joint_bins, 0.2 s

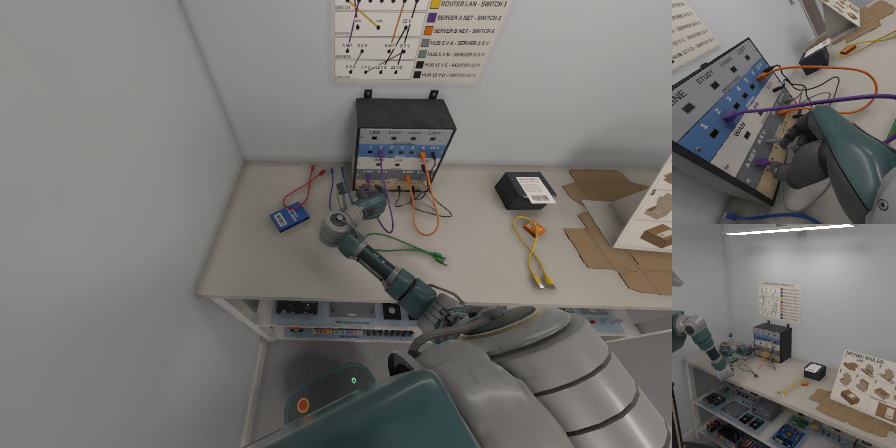R joints 10 22 -25 100 -51 -92 159, 556 -321 101, 87 -39 -31, -40 -91 0, 12, tips 15 28 124, 15 66 125, 7 43 74, -10 40 67, -21 39 60. Torso joints 723. Base. Camera 120 -30 633, 53 -21 -82, -37 -93 0

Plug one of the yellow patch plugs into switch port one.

119 124 139 157 122 121 104 31 128 128 128 128 128 128 128 128 128 128 128 128 128 128 128 127 128 128 128
